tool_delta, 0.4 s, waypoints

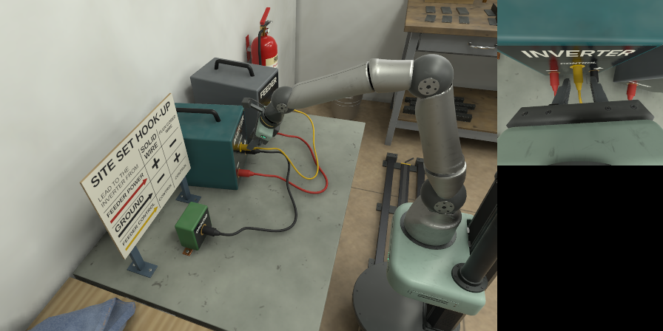R -41 712 906, -47 84 26, 19 -20 96, 38. Base. Camera 857, -5 67 74, 100 7 0

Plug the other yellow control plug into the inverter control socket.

R464509419512493505554 B500499500
